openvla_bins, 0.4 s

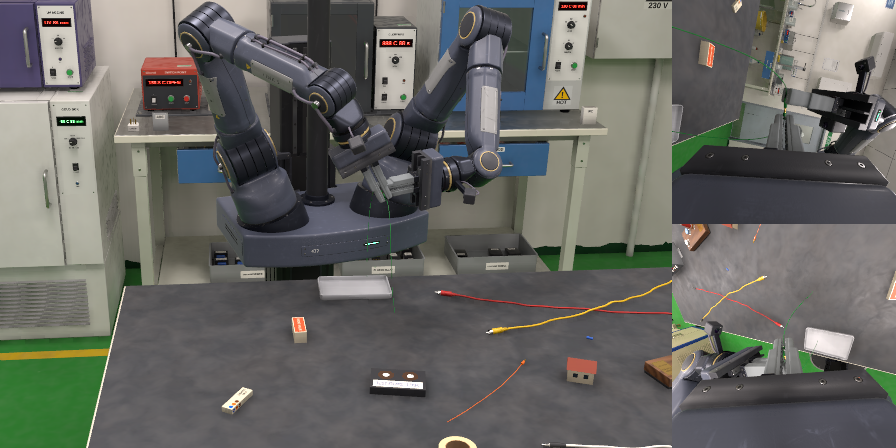R 89 -58 1672, 43 80 42, -88 47 1, 4. L 92 -68 1711, -91 21 -36, 0 -87 -50, 4. Base. Camera 829, 2 -93 -37

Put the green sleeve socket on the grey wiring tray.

128 128 128 128 128 128 0 130 130 124 128 128 128 0 128 128 128
